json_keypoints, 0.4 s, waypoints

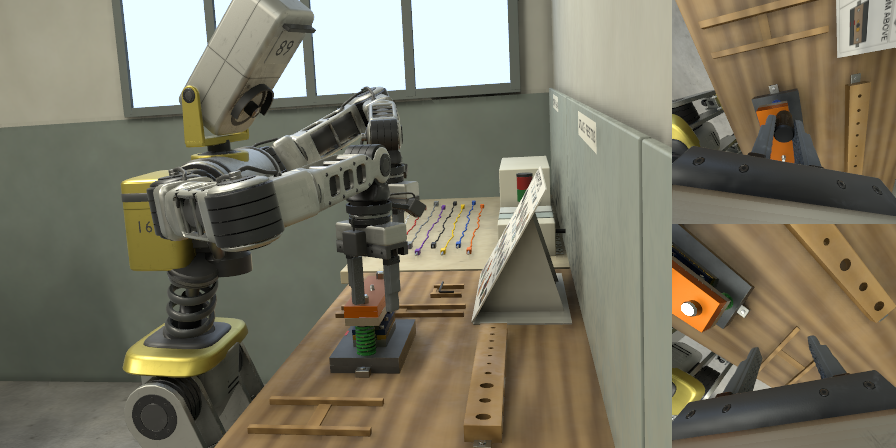R 340 -190 156, 0 0 -100, 80 -60 0, 65. L 320 131 179, 0 1 -100, 91 -42 0, 24. Base. Camera 564 -1435 485, -21 96 -16, 98 21 -7
{"right": {"points": [339.9, -190.2, 275.9, 306.0, -164.6, 155.9, 374.1, -215.4, 155.9]}, "left": {"points": [320.0, 129.9, 298.6, 340.1, 121.5, 178.5, 300.0, 140.0, 178.7]}, "base": [0.0, 0.0, 0.000]}

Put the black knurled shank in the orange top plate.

{"right": {"points": [340.0, -189.5, 276.1, 306.1, -163.8, 156.1, 374.2, -214.6, 156.1]}, "left": {"points": [301.1, 38.8, 292.6, 309.6, 33.6, 172.6, 291.6, 43.9, 172.6]}, "base": [-0.5, 0.0, 0.000]}
